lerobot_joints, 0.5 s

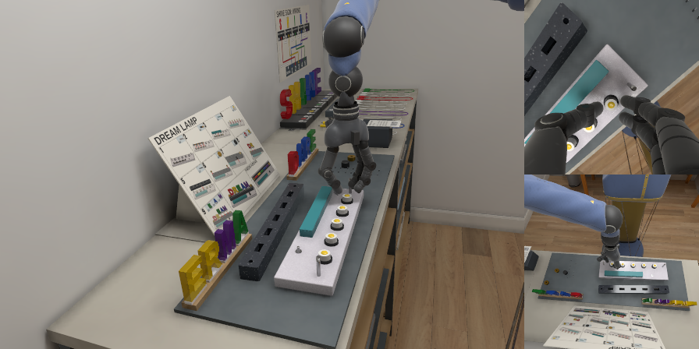R joints 104 33 -116 129 -69 -2 -38, 564 -115 942, 0 0 -100, -75 -66 0, 27, tips 0 -25 176, 15 24 178, -15 23 178. Torso joints 753. Base. Camera 373 836 1392, 37 -84 -39, -92 -37 -9
{"j1.pos": 103.6, "j2.pos": 32.7, "j3.pos": -115.6, "j4.pos": 128.5, "j5.pos": -68.7, "j6.pos": -2.0, "j7.pos": -38.5, "grip.pos": 17, "thumb_x.pos": 0.0, "thumb_y.pos": -25.4, "thumb_z.pos": 176.1, "index_x.pos": 15.2, "index_y.pos": 23.8, "index_z.pos": 177.9, "middle_x.pos": -15.2, "middle_y.pos": 23.5, "middle_z.pos": 177.6, "t1.pos": 753.3, "forward.pos": 0.0, "left.pos": 0.0, "turn_left.pos": 0.0}

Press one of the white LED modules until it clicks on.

{"j1.pos": 103.6, "j2.pos": 32.6, "j3.pos": -115.6, "j4.pos": 128.5, "j5.pos": -68.8, "j6.pos": -1.9, "j7.pos": -38.4, "grip.pos": 11, "thumb_x.pos": 0.0, "thumb_y.pos": -20.0, "thumb_z.pos": 176.1, "index_x.pos": 15.2, "index_y.pos": 16.8, "index_z.pos": 178.0, "middle_x.pos": -15.2, "middle_y.pos": 18.2, "middle_z.pos": 177.6, "t1.pos": 753.3, "forward.pos": 0.0, "left.pos": 0.0, "turn_left.pos": 0.0}
